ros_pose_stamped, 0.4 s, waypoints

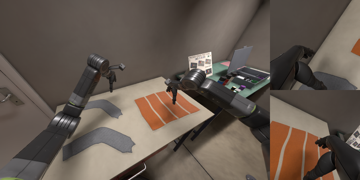R 529 -246 308, 0 0 -100, 100 1 0, 96, tips 15 -12 123, 21 105 124, 4 106 125, -13 106 122, -28 104 103. L 589 138 358, 0 0 -100, -100 1 0, 96, tips 15 12 123, 21 -105 124, 4 -106 125, -13 -106 122, -28 -104 103. Base. Camera 95 -3 713, 78 -1 -63, -1 -100 0
right_pose: {position: {x: 0.5290, y: -0.2463, z: 0.3079}, orientation: {x: -0.704, y: -0.710, z: -0.001, w: 0.002}}
right_gripper: {position: 0.0960}
right_thumb: {thumb_x: 0.0150, thumb_y: -0.0115, thumb_z: 0.1232}
right_index: {index_x: 0.0211, index_y: 0.1052, index_z: 0.1244}
right_middle: {middle_x: 0.0039, middle_y: 0.1056, middle_z: 0.1253}
right_ring: {ring_x: -0.0125, ring_y: 0.1058, ring_z: 0.1217}
right_little: {little_x: -0.0281, little_y: 0.1037, little_z: 0.1026}
left_pose: {position: {x: 0.5888, y: 0.1375, z: 0.3582}, orientation: {x: -0.703, y: 0.711, z: 0.002, w: 0.001}}
left_gripper: {position: 0.0960}
left_thumb: {thumb_x: 0.0151, thumb_y: 0.0115, thumb_z: 0.1232}
left_index: {index_x: 0.0211, index_y: -0.1052, index_z: 0.1244}
left_middle: {middle_x: 0.0040, middle_y: -0.1055, middle_z: 0.1253}
left_ring: {ring_x: -0.0125, ring_y: -0.1060, ring_z: 0.1216}
left_little: {little_x: -0.0280, little_y: -0.1037, little_z: 0.1026}
base: {forward: 0.0000, left: 0.0000, turn_left: 0.000}

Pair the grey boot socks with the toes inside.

right_pose: {position: {x: 0.5289, y: -0.1878, z: 0.2928}, orientation: {x: -0.658, y: -0.753, z: -0.004, w: 0.000}}
right_gripper: {position: 0.0663}
right_thumb: {thumb_x: 0.0151, thumb_y: 0.0077, thumb_z: 0.1243}
right_index: {index_x: 0.0210, index_y: 0.0861, index_z: 0.1256}
right_middle: {middle_x: 0.0040, middle_y: 0.0863, middle_z: 0.1253}
right_ring: {ring_x: -0.0125, ring_y: 0.0864, ring_z: 0.1217}
right_little: {little_x: -0.0272, little_y: 0.0937, little_z: 0.1071}
left_pose: {position: {x: 0.5887, y: 0.1797, z: 0.3359}, orientation: {x: -0.636, y: 0.772, z: 0.007, w: 0.015}}
left_gripper: {position: 0.0662}
left_thumb: {thumb_x: 0.0153, thumb_y: -0.0077, thumb_z: 0.1244}
left_index: {index_x: 0.0210, index_y: -0.0861, index_z: 0.1256}
left_middle: {middle_x: 0.0040, middle_y: -0.0862, middle_z: 0.1253}
left_ring: {ring_x: -0.0125, ring_y: -0.0860, ring_z: 0.1216}
left_little: {little_x: -0.0281, little_y: -0.0937, little_z: 0.1071}
base: {forward: 0.0000, left: -0.0001, turn_left: 0.000}
